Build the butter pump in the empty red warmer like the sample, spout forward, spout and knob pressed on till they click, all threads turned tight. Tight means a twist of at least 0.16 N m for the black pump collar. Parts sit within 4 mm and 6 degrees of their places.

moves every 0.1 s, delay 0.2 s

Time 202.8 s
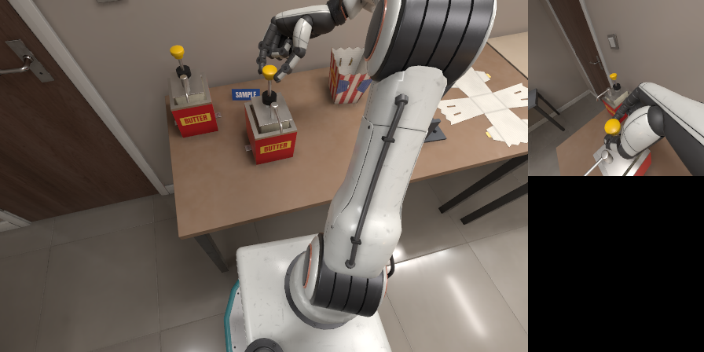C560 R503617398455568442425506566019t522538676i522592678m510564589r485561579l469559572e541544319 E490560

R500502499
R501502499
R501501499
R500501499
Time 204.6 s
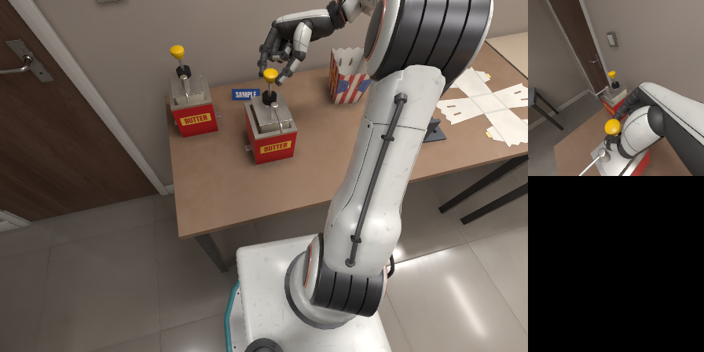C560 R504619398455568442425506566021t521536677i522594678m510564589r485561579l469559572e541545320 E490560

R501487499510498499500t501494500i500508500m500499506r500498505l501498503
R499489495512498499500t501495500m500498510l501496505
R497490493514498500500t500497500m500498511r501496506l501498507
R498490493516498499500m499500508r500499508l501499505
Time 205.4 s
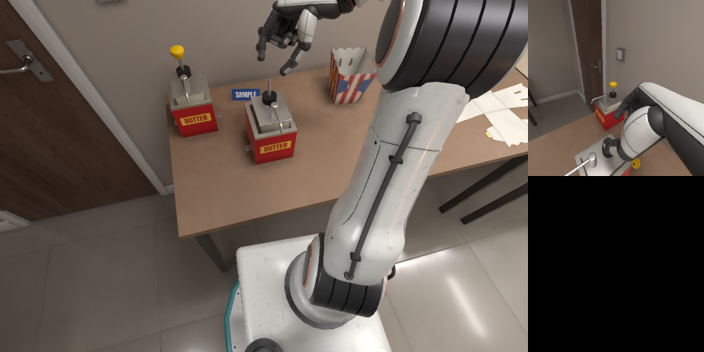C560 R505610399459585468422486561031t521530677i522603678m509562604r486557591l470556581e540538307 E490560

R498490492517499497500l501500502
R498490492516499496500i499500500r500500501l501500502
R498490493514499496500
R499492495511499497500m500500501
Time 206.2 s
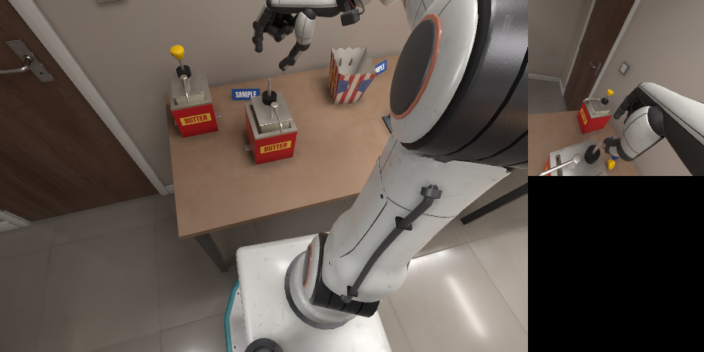C560 R504603397467594506418469548031t521530677i521603678m509561605r486557594l470556584e535530284 E490560

R500504499
R500501499
hold
hold
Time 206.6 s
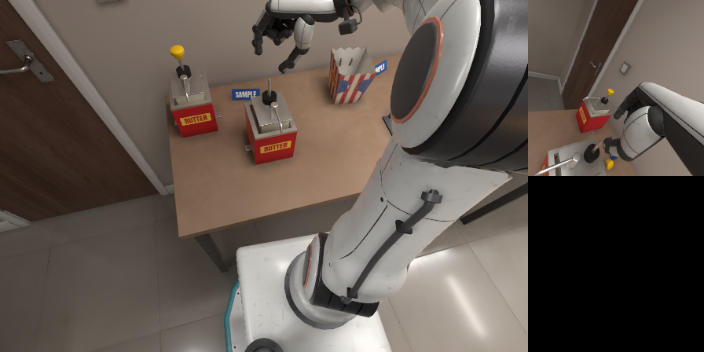C560 R504605397467594508418468548031t521530677i521603678m509561605r486557594l470556584e534530283 E490560

Rt501500500i500501500
Rt522509500i500516500m500502505r500499502
Rt558538489i502548494m498516545r499500524l501497507
Rt570566467i507574478m495577572r494538568l495509540
Rt546584445i511570468m497639538r489612563l481556562
Rt503579440i513544471m500632486r491636516l467606532
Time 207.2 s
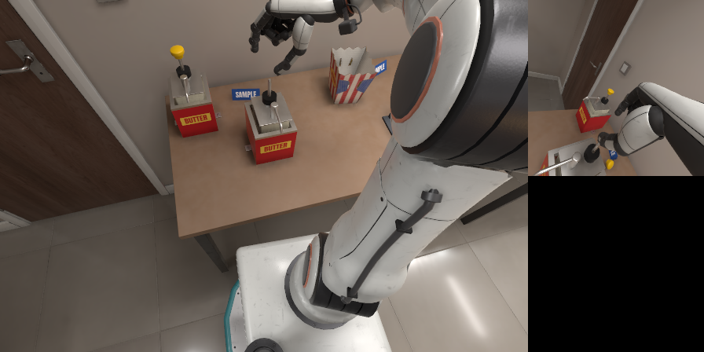C560 R504605397468594507418468548032t537535677i521615679m509562611r486556596l470555585e534530283 E490560

Rt481551461i510521482r496600473l478598497
Rt486519487i505506494m501514488r501525487l494544485
Rt499497504i496487513m500486511r500502498l500512490
Rt497480515i487445536m499434530r501469518l502493504
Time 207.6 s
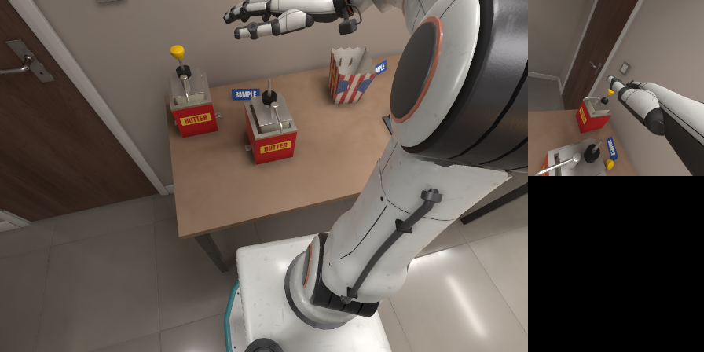C560 R504605397467594507418468548045t596635612i535696645m506708655r475682658l443639645e534530283 E490560

Rt483461519i488400537m500375503r505401511l509451516
Rt465445510i493399519m503375447r509371462l522402492
Rt456442493i500427498m504428435r508410432l523409450
Rt468462488i502467494r504470444l506451441
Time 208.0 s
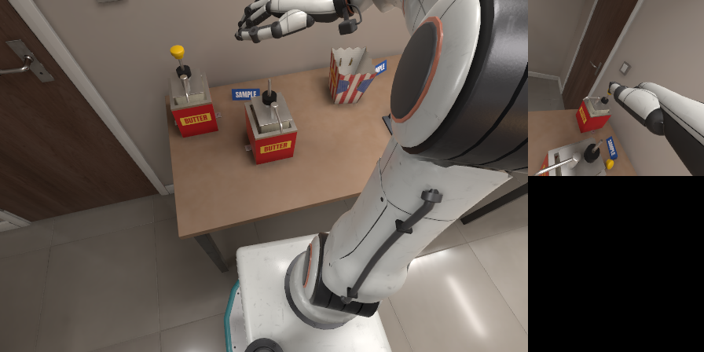C560 R504606397468594507418468548000t578624623i525641679m505634677r478648669l445645642e534530283 E490560

Rt483481494i500491498r501496479l508492465
Rt491496496i500501500m500500492r500499491
Rt497499495r500500494l502501497
Rt497499508i498511503
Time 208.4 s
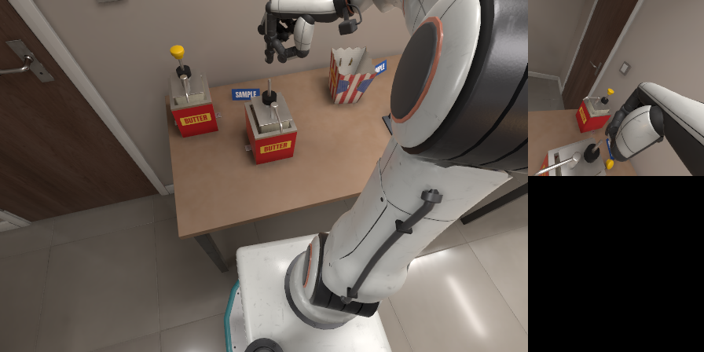C560 R504605397468594508418468548000t540566621i525569677m509562613r486557601l466554590e534530283 E490560

Rt494487540i496538506
Rt491453559i497556503
Rt492429544i498562495l501500500
Rt495440517i501542494
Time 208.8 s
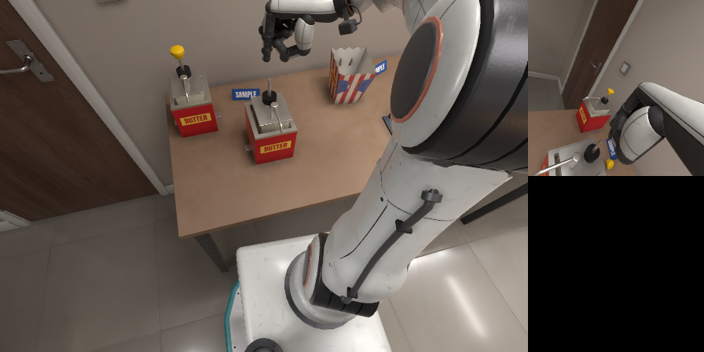C560 R504605397467594507418468548000t531563633i522585681m509562606r486557594l469555585e534530283 E490560

Rt497466499
Rt499487497
hold
hold
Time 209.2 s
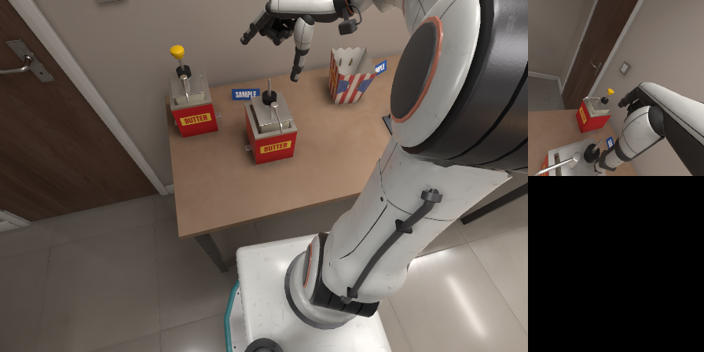C560 R504605397468594507418468548094t522490677i521648676m509562606r486557594l469555585e534530283 E490560

hold
hold
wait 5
R501498503498501500500t500508502i500498501
R502499507496503501500t500514502i500492502
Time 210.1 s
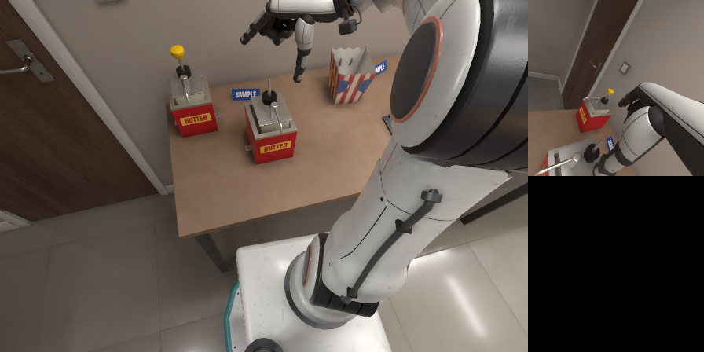C560 R504605397468594507418468548099t522484675i522648677m509562606r486557594l469555585e534530283 E490560

R502507512494504502500t500516501i500489501
R503517518492506503500t500512500i500489500
R504526525490509504500t499510500i499489500
R505533530489512504500t499512500i499488500
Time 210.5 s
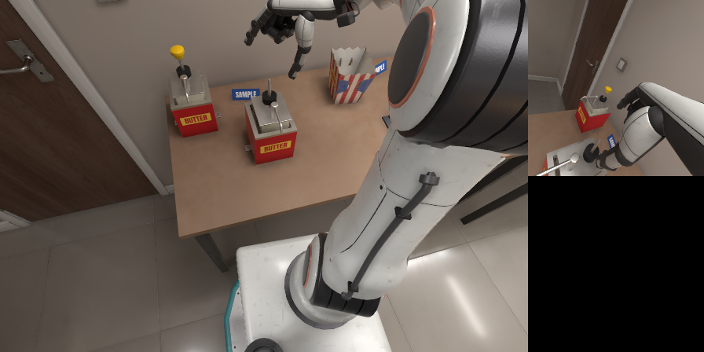C560 R505607400466594503420470552081t522498677i522639678m509562606r486557594l469555585e535531287 E490560

R506538536489514504500t500512500i500488500
R507541540488516505500t500510500i500489500
R507544540488517505500t500498500i500499500
R507547538488518505500t500502500i500496500m500500498r500501499l501501499
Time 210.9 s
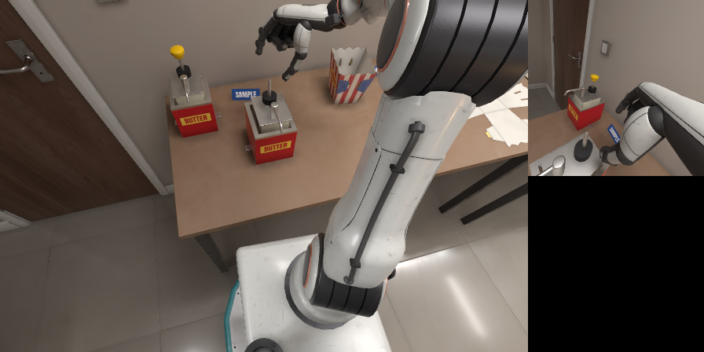C560 R506623415459591491434477572056t521515677i521621678m509562606r486557594l469555585e538536303 E490560

R505548533488518505500t500500499i500498500m500500499r500501500l501500500
R505551530488519505500t500503500i500495500
R505554526489519505500i500499500m500500501
R504555523489519504500t500506500i500494500m500500499r500500498l500500498
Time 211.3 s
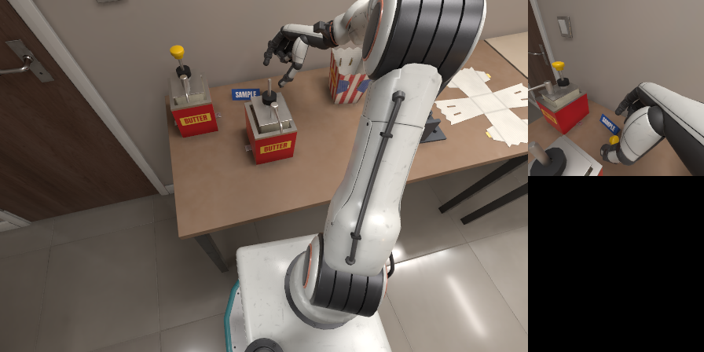C560 R508644431448584484456491589052t521517676i521617678m509562605r486557594l470555585e542546322 E490560

R503549519490517503500t500501500i500498500m500500501r500499500l500501500
R502541514493515502500t500503500i500497500m500499500
R499530508496510500500t500499500i500501500m500500501r500500501l500500501
R496521503498506499500
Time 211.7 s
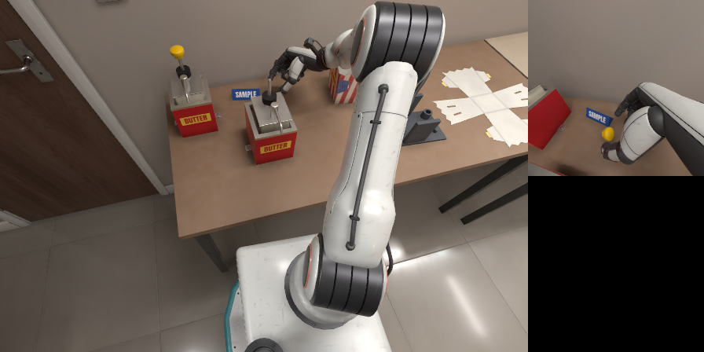C560 R509666440439577483480506598046t521520677i521613678m509562605r486557593l470556584e544558335 E490560

R494512500500503499500
R495506498
R497502498
R499500499
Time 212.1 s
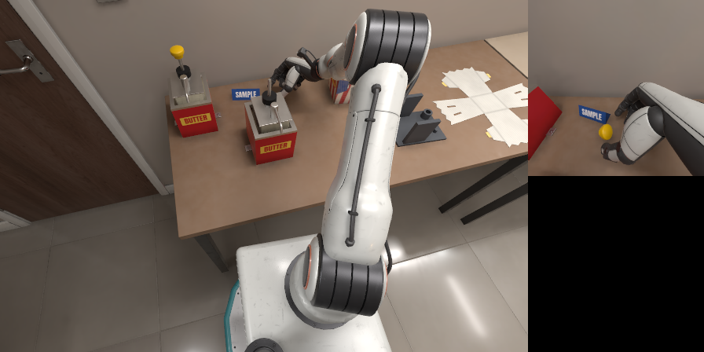C560 R508675442437576485487509599047t521519677i521613678m509562606r486557594l469556585e543562338 E490560

hold
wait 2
R498503499t500503500i500497500
R495507498t500509500i500491500
R494509498t500502500i500498500
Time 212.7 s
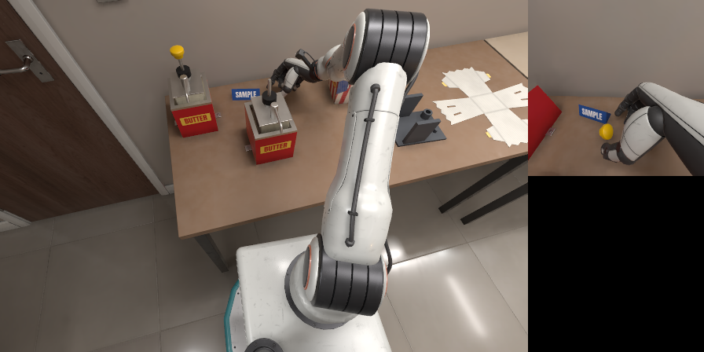C560 R507675442437577486488509599047t521519677i521613678m509562606r486557594l469556585e542562338 E490560

R493508498t500507499i500494499m500500498r500500498l501500498
R493508497t500503500i500495500m500500499r499500500l501500500
R493507497t500504500m500500501r500500501
R495505498t500503500i500496500m500500501r500500501
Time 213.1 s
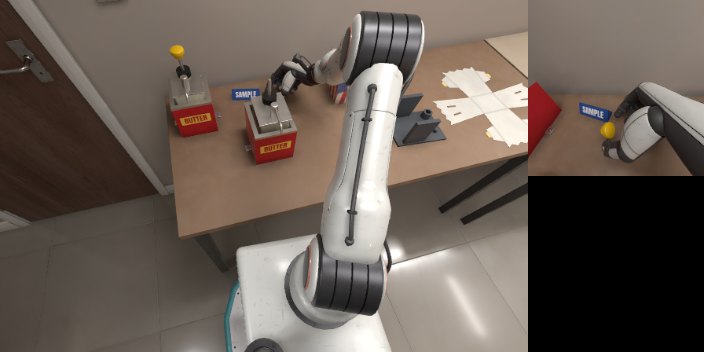C560 R505679442437577485488509599040t521524677i521608678m509562606r486557594l469556585e541564340 E490560

R496504498t500504500i500494500
R498502499500501500500t500504500
Rt500504500i500495500
Rt500504500i500494500
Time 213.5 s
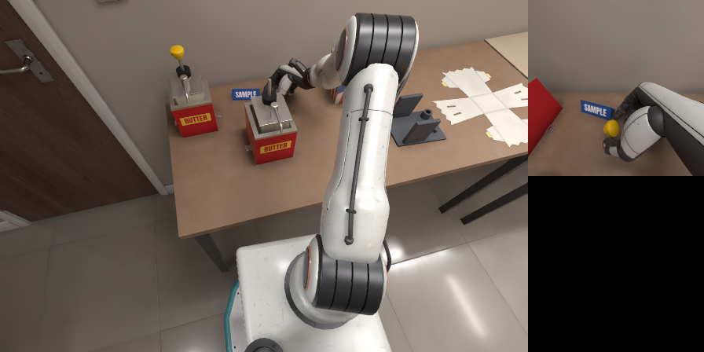C560 R502682441437577485488509599030t521530676i522601678m509562605r486557594l470556585e540565341 E490560

Rt500504500
Rt500504500i500494500
Rt500504500i500494500
Rt500501500i500497499
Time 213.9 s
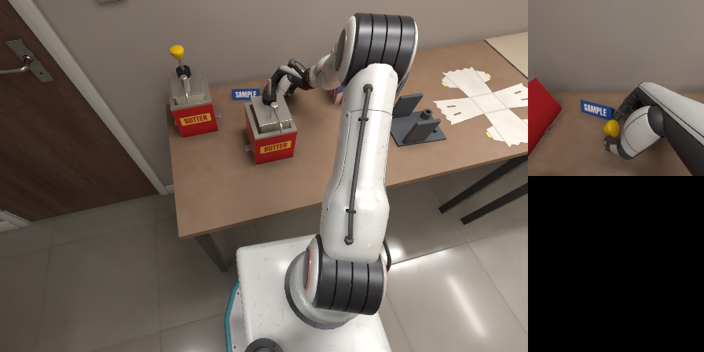C560 R502682441437577486489509599022t521535676i522594678m509562605r486557594l470556585e540565341 E490560

Rt500506499i500493498m500500498r500501498l500500498
Rt501511498i501489497m500499495r500500496l501500496
Rt501513497i502489497m500500495r500500496
R501498499t501515497i502487497m500500495r500500496l501501496
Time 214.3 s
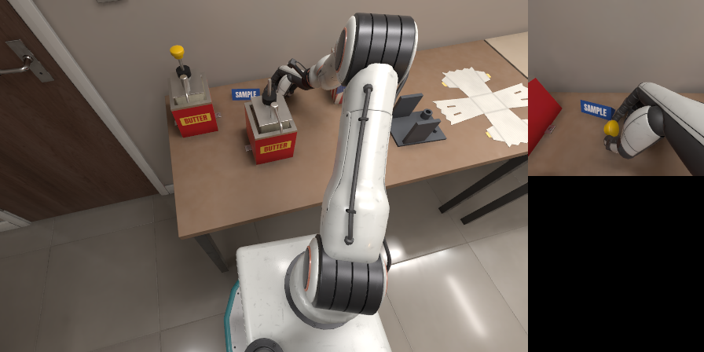C560 R502682441437577486489509599020t521536677i522592678m509562605r486557594l470556585e540565341 E490560

R503492499m500500495r500500496l501501496
R505483499501499500500t501514497m500500496r500500496
R504475495502496498500m500500496r500501496l500501497
R501470490504493496500m500500496r500501496l500501497
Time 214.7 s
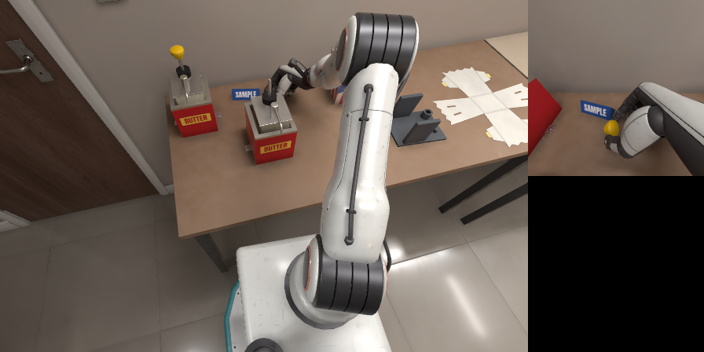C560 R503681441437577486489509599018t521537677i522591678m509562598r486557588l470557579e540564340 E490560

R498465485507489494500m500500496r500501496l500501497
R496462481509486492500m500501496r499501497l500501497
R495459479510485490500
R495458478510485489500m500502498r499502498l500501498
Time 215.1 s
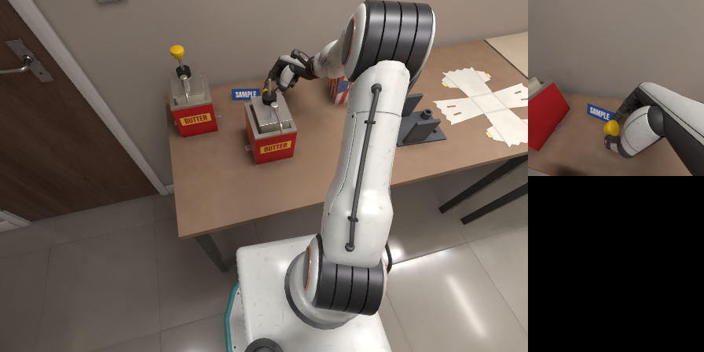C560 R503669437443581485479503598018t521537677i522591678m509562593r486558583l470558575e540556333 E490560

R496457477511484488500
R497458477512484488500
R497458477512484488500r500502499
R497459477512484488500
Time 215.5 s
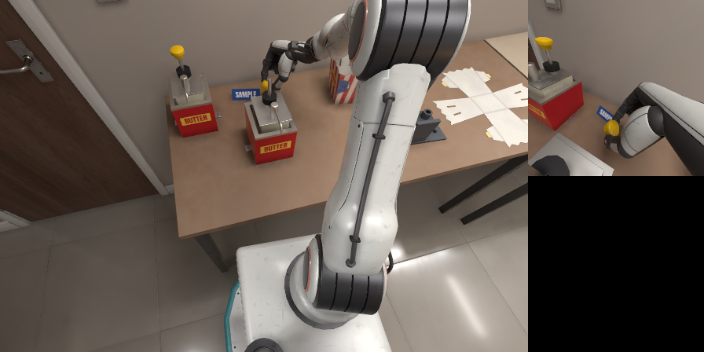C560 R503652428461591489458493591019t521537677i522591678m509564589r486559580l469559572e537544319 E490560

R497461477512485487500
R497463477511485487500
R497463476511485487500
R498465475511485487500
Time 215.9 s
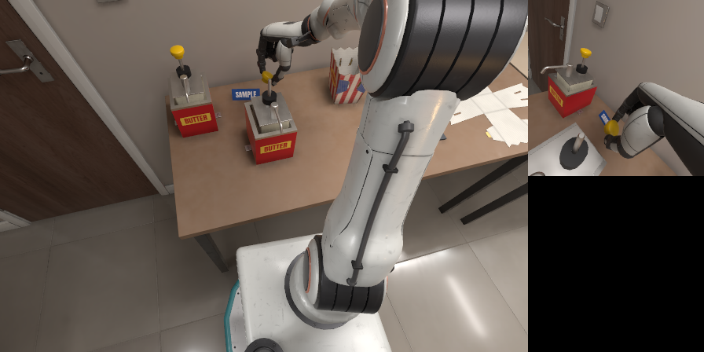C560 R503635419480598502437486577019t521537677i522591678m509564589r486561579l469559572e534535302 E490560

R498467471511485487500
R498469469511485488500
R498475470510487489500
R499482472508489490500
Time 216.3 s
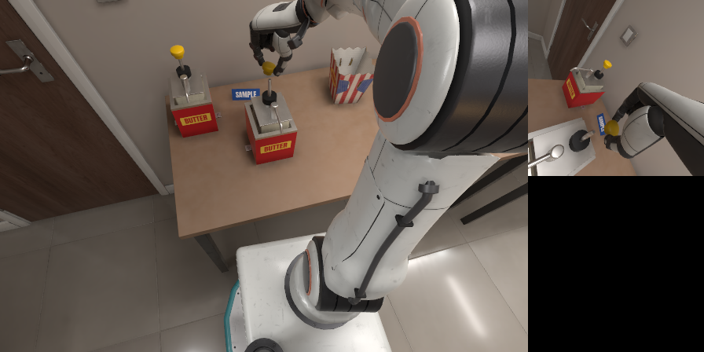C560 R503621411497599516421488561019t521537677i522592678m509564589r486561579l469559572e532530283 E490560

R499491478505492492500
R500498484503494494500
R500504492
R500506497
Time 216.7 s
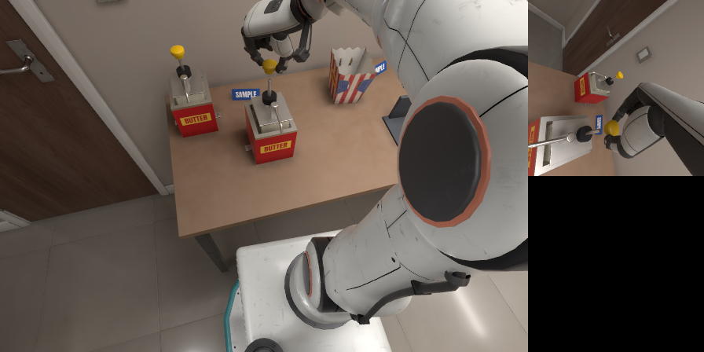C560 R502611399509594532410494543019t521537677i522592678m509564589r486561579l469559572e532529267 E490560

R500505499499499500500
hold
hold
hold
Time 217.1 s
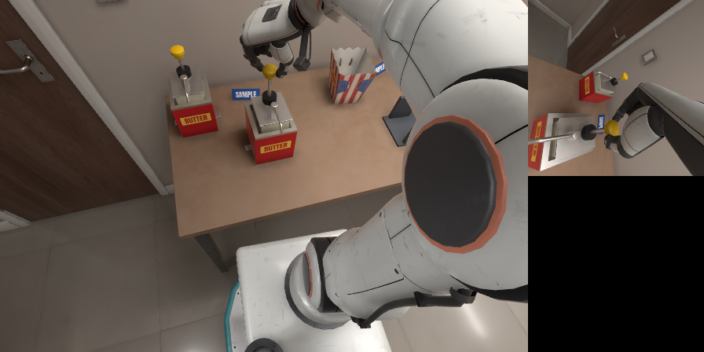C560 R502613396511594533409496540019t522537677i522592678m509564589r486561579l469559572e532529266 E490560

hold
hold
hold
R501500500
hold
R501499500
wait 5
R500501500
R500502500500500499500
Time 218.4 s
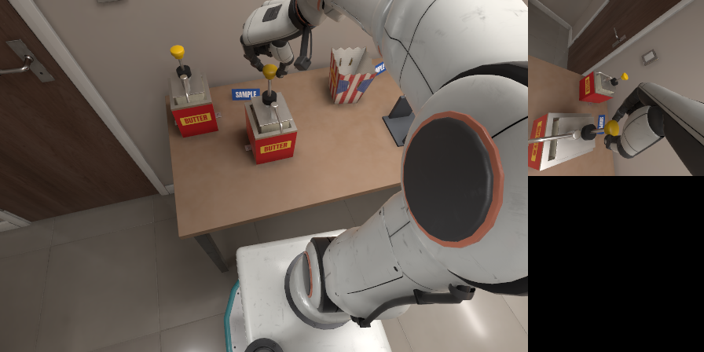C560 R502613397511594533408496540019t522537677i522592678m509564589r486561579l469559572e532529266 E490560

R500504499499500498500
R500505499
R500504499
R500503499
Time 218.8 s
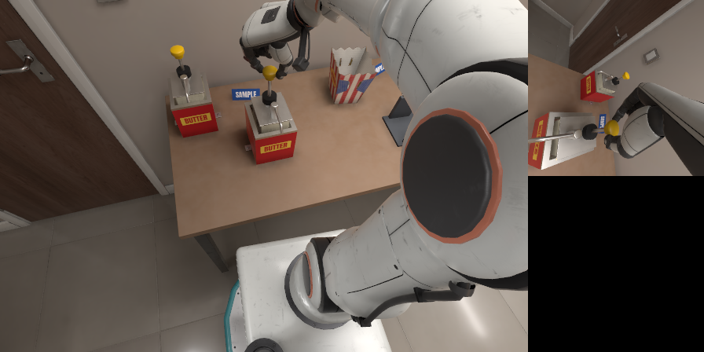C560 R502615397512594532408498540019t522537677i522592678m509564589r486561579l469559572e532529267 E490560

R500503500
R501503500
R501502500
R501502499
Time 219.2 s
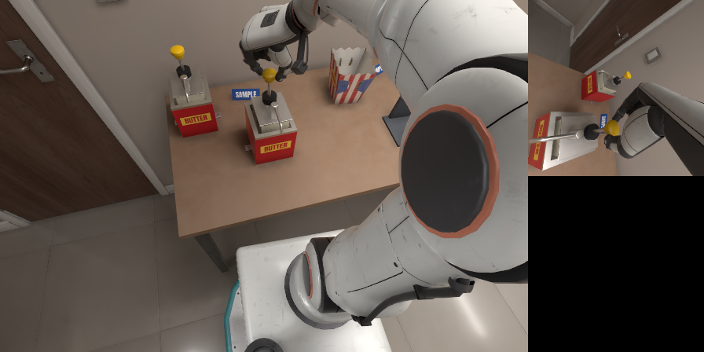C560 R502616397512594532408498540019t521537677i522592678m509564589r486561579l469559572e532529267 E490560

R500503499
R500503500
R501502500
R501502499
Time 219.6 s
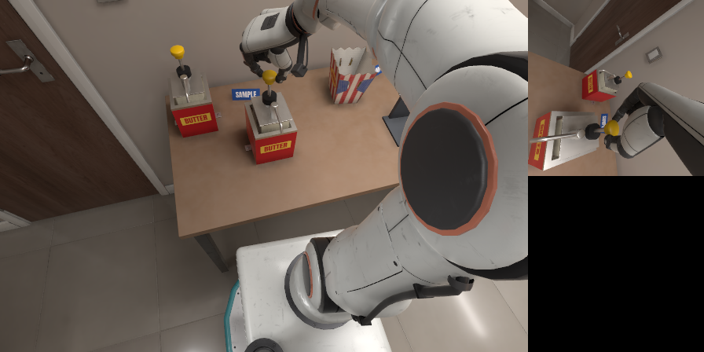C560 R502618397512594532408498540019t522537677i522592678m509564589r486561579l469559572e532529268 E490560

R501503499
R500504499
R500499499
hold
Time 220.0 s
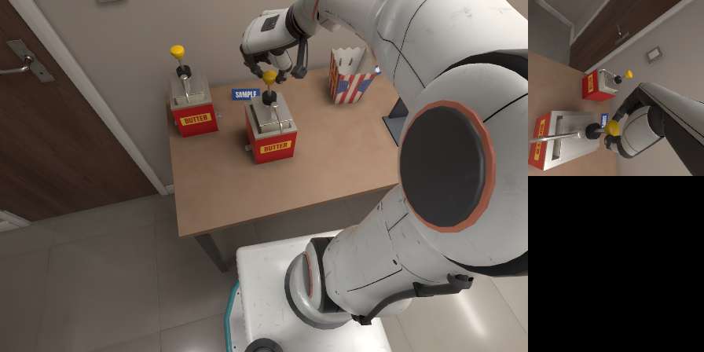C560 R502618397512594532408498540019t521537677i522592678m509564589r486561579l469559572e532529268 E490560

hold
hold
hold
hold
Rt500508498i501492498
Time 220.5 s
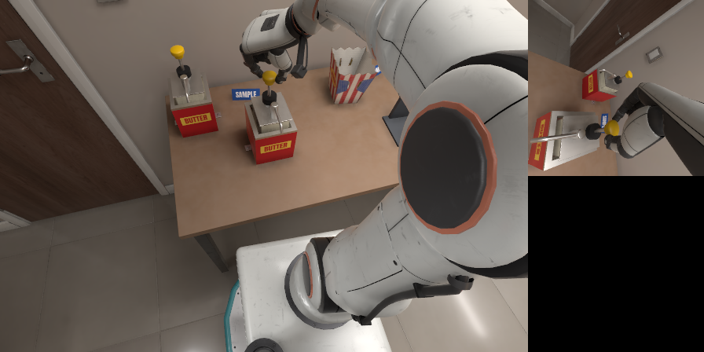C560 R502618397512594532408498540019t521537677i522592678m509564589r486561579l469559572e532529268 E490560

Rt500501500i500499500
Rt500499500i500501500
Rt500499500i500501500
Rt500498500i500502500
Rt500498500i500502500
Rt501493500i500509500m500498504r500498503l501498503
Rt501490500i500512499m500499505r500499505l500498505
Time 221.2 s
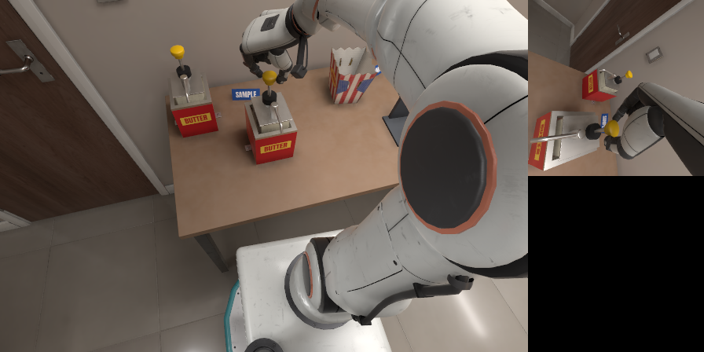C560 R502618397512594532408498540023t521535677i521594679m509564589r486561579l469559572e532529268 E490560

Rt500493500m500499508r500496506l501496506
Rt500498500i500504500m499500509r500498508l501498507
Rm499500508r500500505l501500505
Rm500499506r500500506l500501504
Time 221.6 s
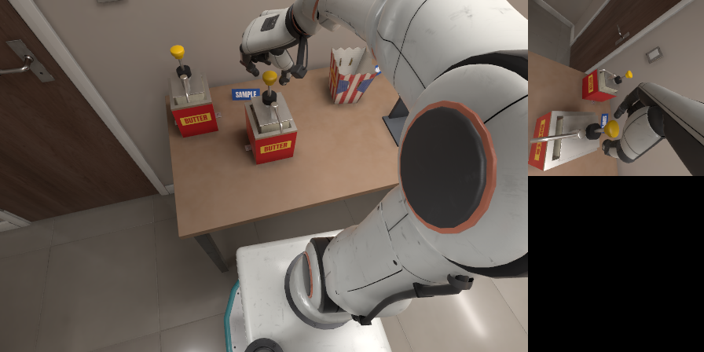C560 R502618397512594532408498540037t521526677i521606678m509563595r486559585l469556577e532529268 E490560

Rm500500503r500500503l501500503
Rm500500502r500500503
Rr500500501
Rm500500501l500500501
hold
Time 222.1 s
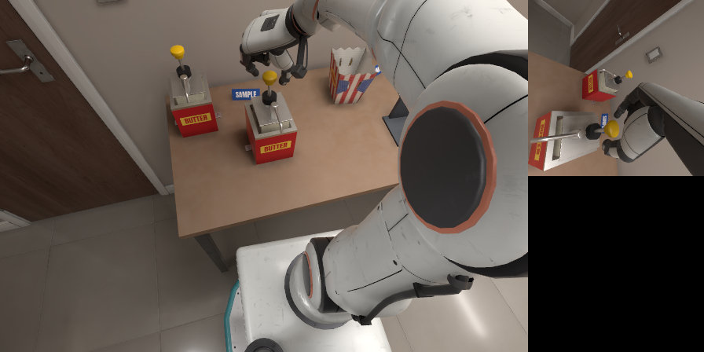C560 R502618397512594532408498540036t521527677i522607678m509562605r486558593l470555584e532529268 E490560

R501497500
R501489500
R501481499
R501477500499500501500
R502478500497500504500
R503485502495501508500
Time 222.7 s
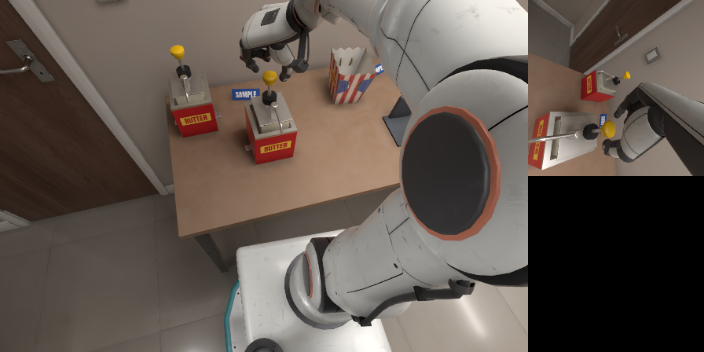C560 R502614397512594532408498540036t521527677i522607678m509562605r486557593l470555585e532529267 E490560

R505491503493502511500
R505493503492501514500
R505493503492501515500
R505494502491502515500
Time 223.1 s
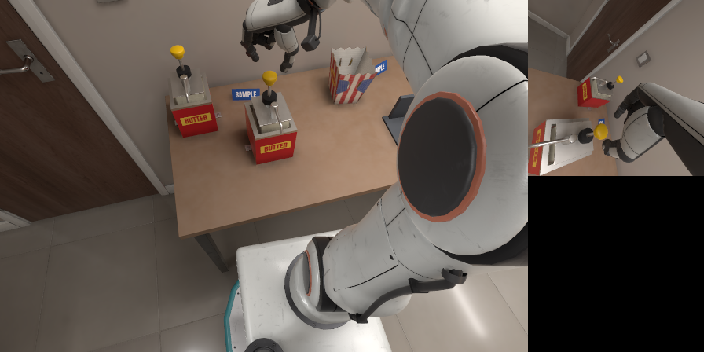C560 R503607397502597526409491542036t521527677i522607678m509562605r486557593l470555585e532529270 E490560

R505495502492502514500
R505494502494501513500
R504495502495500511500
R503498501495500508500
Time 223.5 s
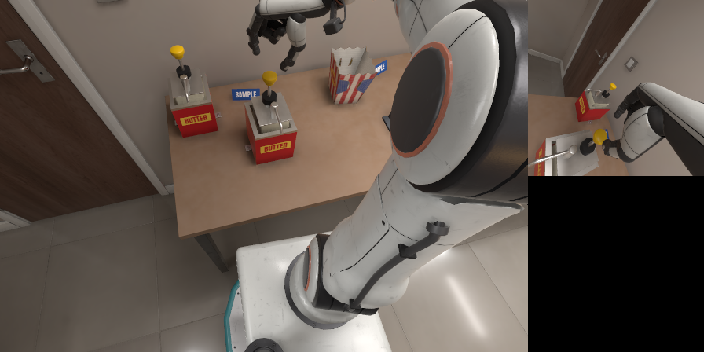C560 R504605397481597514414477545036t521527677i522607678m509562605r486557593l470555585e533529278 E490560

R502501500497500506500
R502505500
R501507499499500501500
hold
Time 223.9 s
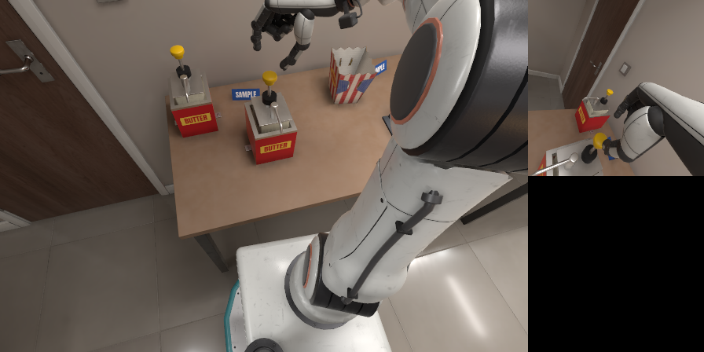C560 R504603398468594508418468547036t521527677i522607678m509562605r486557593l470555585e534530283 E490560

hold
hold
Rt503501500i500503500
Rt533518499i500522499m499499514r500500503
